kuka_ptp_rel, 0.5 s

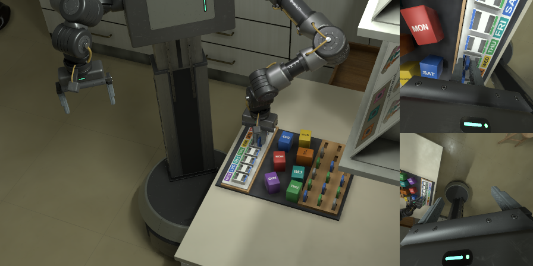R joints 141 27 -135 87 -78 45 136, 542 -327 521, 0 0 -100, 0 -100 0, 110. L joints 75 26 -116 115 -65 -25 140, 374 189 60, 0 0 -100, -59 -81 0, 16. Torso joints 876. Base. Camera 1781 -226 1606, -69 10 -71, 22 97 -7

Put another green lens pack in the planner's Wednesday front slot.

R: PTP_REL {A1 0.01, A2 -0.03, A3 0.04, A4 0.04, A5 -0.01, A6 0.00, A7 0.06}
L: PTP_REL {A1 3.73, A2 1.25, A3 1.50, A4 4.37, A5 -3.06, A6 2.63, A7 3.39}
